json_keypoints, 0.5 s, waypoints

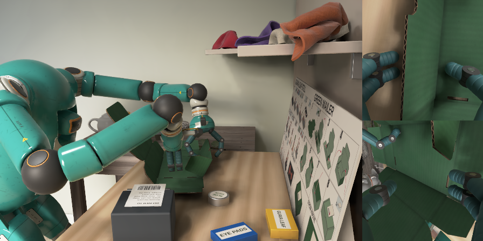R 526 -153 896, 0 71 -70, 9 -70 -71, 69, tips 0 -44 144, 12 42 145, -12 43 145. L 626 16 827, 11 -36 -93, -99 -4 -10, 58, tips 0 37 136, 12 -37 139, -12 -37 138. Base. Camera 595 -1070 1192, -5 98 -21, 100 4 -4
{"right": {"points": [526.7, -238.4, 980.3, 522.3, -121.9, 927.4, 530.0, -184.5, 864.2], "thumb": [0.0, -44.0, 144.0], "index": [11.5, 42.2, 145.3], "middle": [-11.5, 42.6, 145.2]}, "left": {"points": [612.6, 58.6, 938.6, 587.0, 14.0, 823.4, 664.2, 17.0, 831.3], "thumb": [0.0, 37.5, 136.0], "index": [11.5, -37.2, 138.6], "middle": [-11.5, -37.4, 138.3]}, "base": [0.0, 0.0, 0.000]}

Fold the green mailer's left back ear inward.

{"right": {"points": [461.3, -293.9, 973.7, 467.6, -177.7, 920.4, 453.3, -239.7, 858.0], "thumb": [0.0, -44.1, 144.0], "index": [11.5, 42.3, 145.3], "middle": [-11.5, 42.3, 145.2]}, "left": {"points": [611.4, 58.6, 929.5, 584.0, 14.7, 813.5, 666.9, 18.0, 822.7], "thumb": [0.0, 43.1, 138.2], "index": [11.5, -37.3, 138.8], "middle": [-11.5, -37.1, 138.6]}, "base": [0.1, -0.2, 0.000]}
